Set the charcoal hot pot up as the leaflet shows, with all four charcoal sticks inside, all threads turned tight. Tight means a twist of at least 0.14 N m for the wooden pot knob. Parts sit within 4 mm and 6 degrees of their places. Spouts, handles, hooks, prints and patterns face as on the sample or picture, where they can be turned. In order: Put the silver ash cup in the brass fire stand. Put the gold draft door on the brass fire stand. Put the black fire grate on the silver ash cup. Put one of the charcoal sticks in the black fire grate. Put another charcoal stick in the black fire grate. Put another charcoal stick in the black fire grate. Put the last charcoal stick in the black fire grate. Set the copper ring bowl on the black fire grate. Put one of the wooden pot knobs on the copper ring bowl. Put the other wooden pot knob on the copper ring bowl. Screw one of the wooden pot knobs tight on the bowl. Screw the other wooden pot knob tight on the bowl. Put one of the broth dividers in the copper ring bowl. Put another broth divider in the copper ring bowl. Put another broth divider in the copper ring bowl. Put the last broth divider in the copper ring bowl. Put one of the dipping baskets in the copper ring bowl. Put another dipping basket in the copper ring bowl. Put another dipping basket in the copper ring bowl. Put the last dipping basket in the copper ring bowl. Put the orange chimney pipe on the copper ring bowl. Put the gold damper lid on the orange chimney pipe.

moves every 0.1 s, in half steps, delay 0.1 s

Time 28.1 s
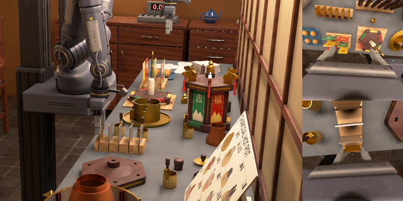C515 R460633645500600499489499401049e446499645 L522570836500600500489500401110e449492816

R502422517
R510438539
R519462563502500501500
R526478587
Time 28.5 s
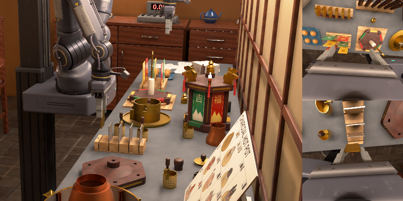C515 R461619650500600499489499401049e426491656 L522570837500600500489500401110e449492816

R530486605
R533490620
R535492624
R537490628
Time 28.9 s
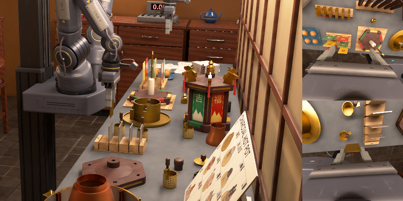C515 R467616672499600499489499401049e428491656 L522570837500600500489500401110e449492816

R535490630
R537490634
R536490632503502500500
R537490631
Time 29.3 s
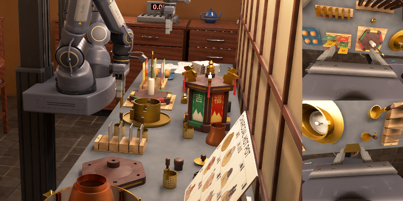C515 R474614694500600499489499401049e446493658 L522570837500600500489500401110e449492816

R535490624
R530494608e574518561
R521506583e562520554
R515528555e558522553
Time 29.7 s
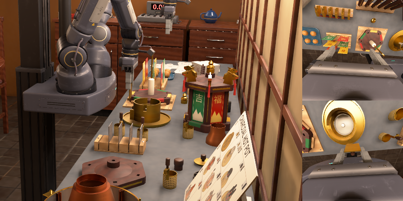C515 R482613722499600499488499401049e464496670 L522570837500600500489500401110e449492816

R510546533e553524552
R503552515e544524545
R499542504e531520532
R497522498e512510517
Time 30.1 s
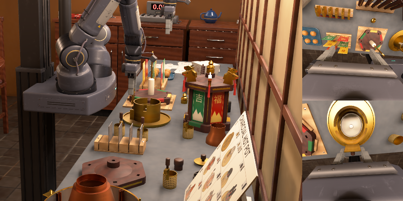C515 R483622728499600500488500401049e475501681 L522571837500600500489500401110e449492816

Re502504504
hold
hold
R498500499
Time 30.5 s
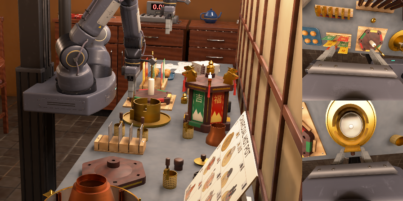C515 R483624728500600500488500401049e477502682 L522570837500600500489500401110e449492816

hold
hold
R498498499
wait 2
R498500499
R498504499
R498510499
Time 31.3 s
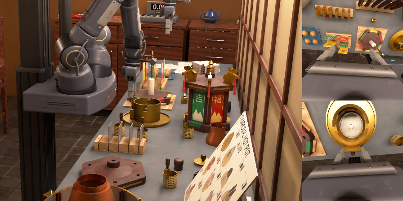C515 R483624728500600500488500401049e477502683 L522570837500600500489500401110e449492816

R497512498
R497510498
R497510498500500500500
R498510499
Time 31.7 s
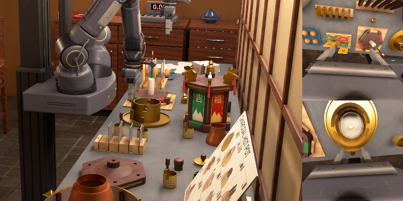C515 R483626728500600500488500401049e478503684 L522570837500600500489500401110e449492816

R498512499
R498510499
R498510499
R498510499
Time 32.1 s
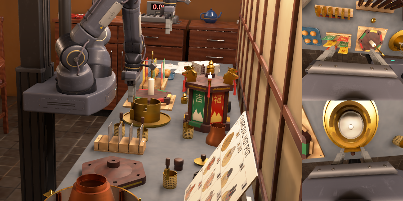C515 R483629728499600500488500401049e480504686 L522570837500600500489500401110e449492816

R498512499
R498510499
R498510499
R498510499
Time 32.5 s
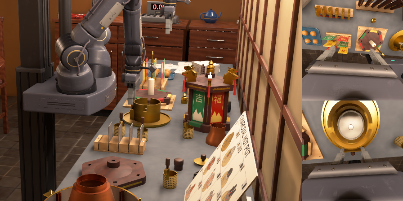C515 R483632728499600500488500401049e481505689 L522570837500600500489500401110e449492816

R498512499
R498510499500500500500
R498510499
R498510499
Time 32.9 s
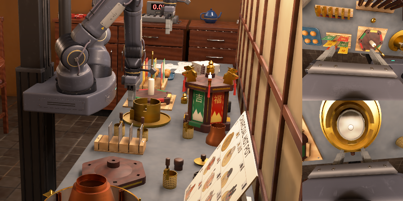C515 R483634728499600500488499401049e483506691 L522570837500600500489500401110e449492816

R498512499
R498510499
R500508497
hold
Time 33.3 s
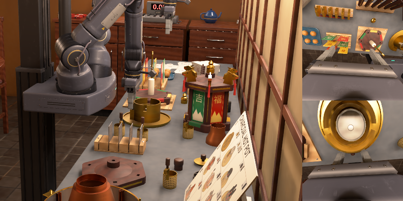C515 R483637728499600500488499401049e484508693 L522570837500600500489500401110e449492816

hold
R500502497500500500510
R498502499500500500509
hold
hold
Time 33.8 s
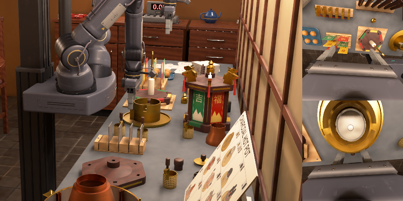C515 R483637728499600500488500401050e484508693 L522571837500600500489500401110e449492816

hold
R497498498
R497496498
R498476499
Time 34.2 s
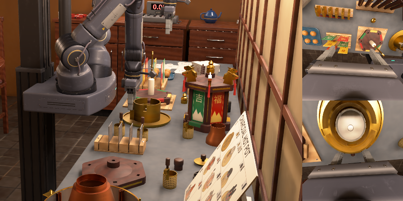C515 R483637728499600500488500401058e484508694 L522570837500600500489500401110e449492816

R498452499
R499430494
R502422491
R511438473498502499500e462476432
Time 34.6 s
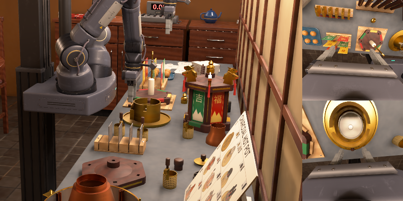C515 R483628728499600500488500401058e479504686 L522570837500600500489500401110e449492816

R521460450
R535482423500502497500
R544496405501502496500
R551504390499502494500
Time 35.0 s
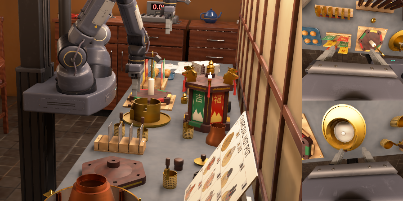C515 R489619716501600500486500401058e472500672 L522570837500600500489500401110e449492816

R557506379499502494500
R558504378499502494500
R559504373498502493500
R558504375498502493500
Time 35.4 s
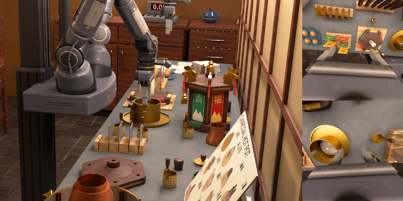C515 R501620692504600500485500401058e466500658 L522570837500600500489500401110e449492816

R561504375498502493500
R558504378499502494500
R558504378499502494500e494526452
R558504378498502493500e500530452
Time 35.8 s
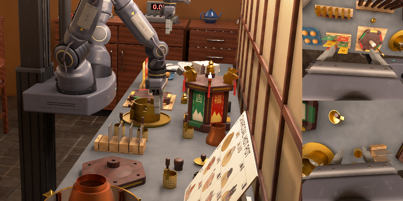C515 R514621666508600499483500401058e462503648 L522570837500600500489500401110e449492816

R559504376498502493500e503532454
R560504379498502493500e508536458
R559504376498504493500e511542457
R557504379
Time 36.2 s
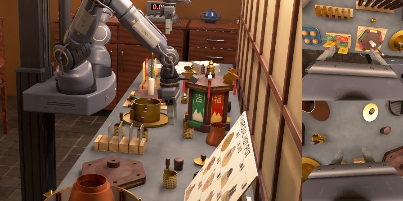C515 R526623640512599498482500402058e462510638 L522570837500600500489500401110e449492816

R558502381498502493500
R558504381498502493500
R558504378498502493500
R558504381499502494500
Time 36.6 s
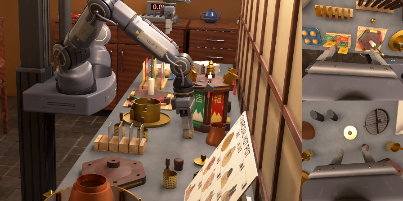C515 R539624615516599497480500402058e465520630 L522570836500600500489500401110e449492816

R558502381498502493500
R550502397497502495500
R542502414498502496500
R529510441498502496500
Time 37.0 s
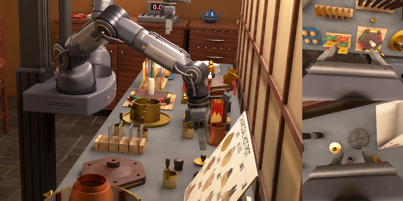C515 R550625592519598496479500402058e471534623 L522570836500600500489500401110e449492816

R517520465
R507516485
hold
hold
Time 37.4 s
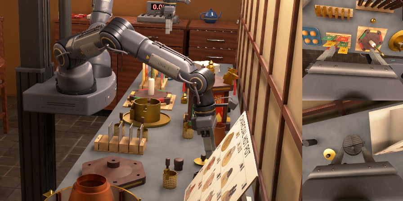C515 R553628586520598496478500402058e476544622 L522570836500600500489500401110e449492816

hold
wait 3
R499496504
hold
hold
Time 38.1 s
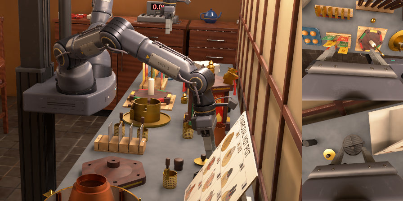C515 R553628586520598495478500402058e475543622 L522570836500600500489500401110e449492816

hold
R500516500501500498482
R502536501
R500546500
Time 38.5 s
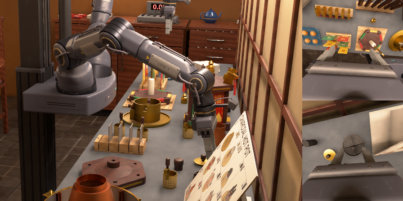C515 R553630586521598496478500402058e476544622 L522570836500600500489500401110e449492816

R500544500
R500540500
R499536502
R499520502
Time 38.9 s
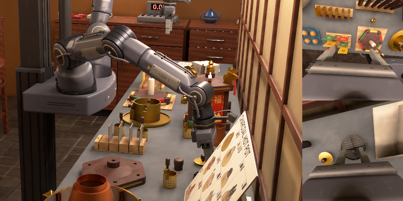C515 R554639586521598496478500402040e477550621 L522570836500600500489500401110e449492816

hold
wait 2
R497498500500500500467
hold
hold
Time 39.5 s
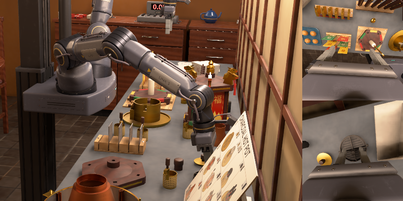C515 R554641586521598496478500402040e478551621 L522570836500600500489500401110e449492816

hold
hold
hold
hold
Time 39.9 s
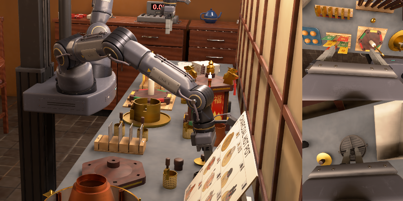C515 R554641586521598496478500402013e478551621 L522570836500600500489500401110e449492816

hold
R498484503e495496496
R498462503
R494438513
R487430533
R476438560
